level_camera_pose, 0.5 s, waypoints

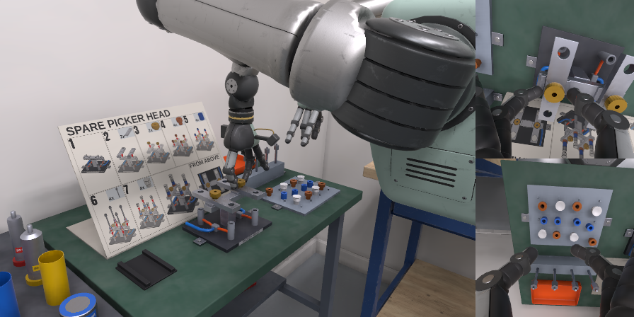R 216 287 1019, 0 100 1, -55 0 -83, 42, tips 0 -32 145, 23 102 130, 0 29 146, -23 102 130. L 10 347 833, 0 100 0, -53 0 -85, 31, tips 0 25 145, 23 -97 134, 0 -24 147, -23 -102 130. Base. Camera 463, 1 33 94, 100 -2 0
R554572505500600501445500417042t500500500i500500500m500500500r500500500 L503587458500600500447500415031t500500500i500500500m500500500r500500500 B500500500

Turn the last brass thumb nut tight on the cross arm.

R554572505500600501445500417043i500502499r500502499 L503587458500600501546501411031i500495495r500499499
